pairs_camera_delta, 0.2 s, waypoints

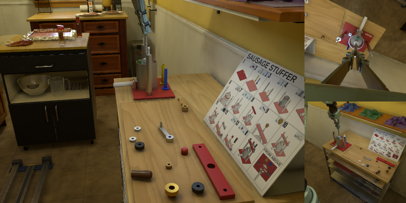R -31 -328 1250, 26 83 49, -41 -37 83, 8. Base. Camera 1378, -1 -91 -41

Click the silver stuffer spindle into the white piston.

position x=+0 y=+3 z=+2 rotation rx=+0.4 ry=+0.1 rz=+0.0 grip=-8 | base forward=+0 left=+0 turn_left=-0.1
